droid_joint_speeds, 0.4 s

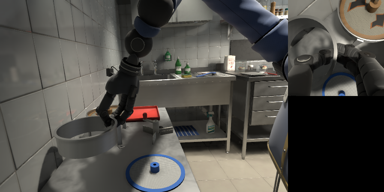R joints 136 3 -116 118 -60 7 -47, 666 128 946, 44 -1 -90, -33 -93 -15, 0, tips 0 -10 176, 15 7 177, -15 9 177. Torso joints 487. Camera 345 583 1147, 39 -89 -22, -92 -39 -5

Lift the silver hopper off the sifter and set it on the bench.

[-0.18, -0.15, -0.09, 0.03, -0.03, -0.21, 0.28, 1.00, 0.000, 0.000, 0.000, 0.000, 0.000, 0.000, 0.000, 0.000, 0.000, 0.001]
